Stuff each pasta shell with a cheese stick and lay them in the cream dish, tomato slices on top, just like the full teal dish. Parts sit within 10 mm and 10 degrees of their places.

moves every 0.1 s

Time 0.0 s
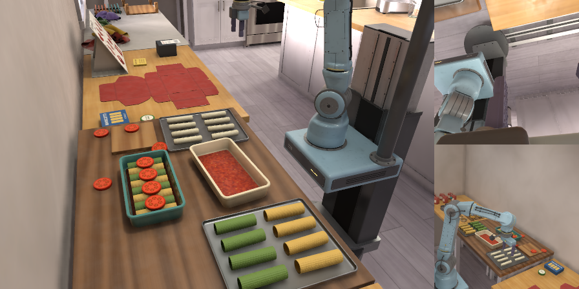C533 R527583584499600500470499596072e599529545

hold
R500498500
R500492500e500492500
R500485500e500483500
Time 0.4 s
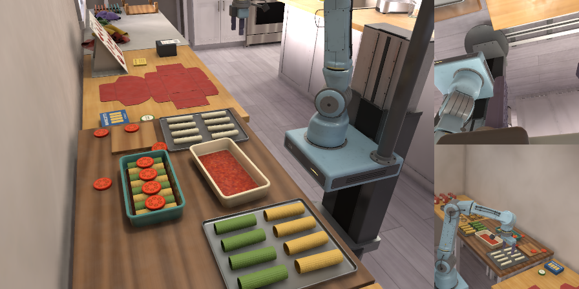C533 R526580584499600500470499595072e599528545

R500479500e500479500
R500474500e500480500
R500476500e500480500
R500480500e500480500
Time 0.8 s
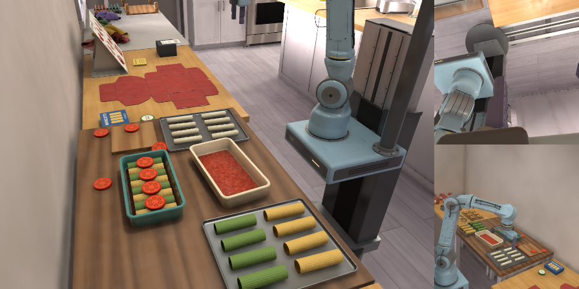C533 R527570584499600500470499595072e599519545

R500480500e500479500
R500480500e500480500
R500481500e500480500
R500480500e500480500
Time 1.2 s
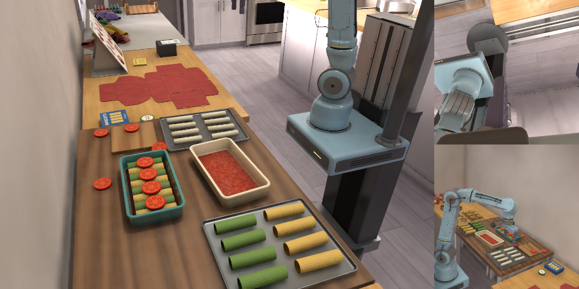C533 R527561584499600500470499595072e599510545

R500481500e500480500
R500484500e500480500
R500492500e500485500
hold
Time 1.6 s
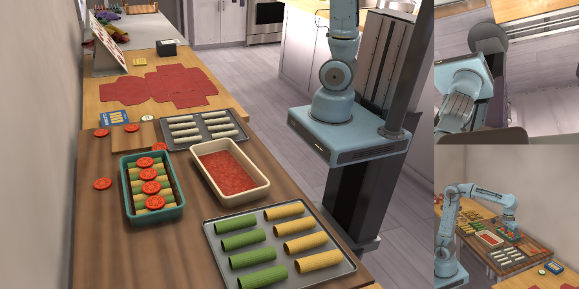C533 R527556584499600500470500596072e599502545

hold
hold
hold
hold
B500500505
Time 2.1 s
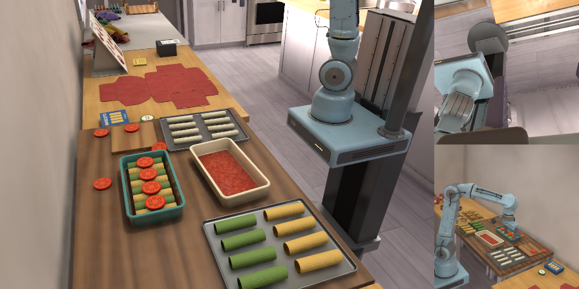C533 R526556584499600500470499595072e599502545

B500500518
B500500535
B500500550
B500500559
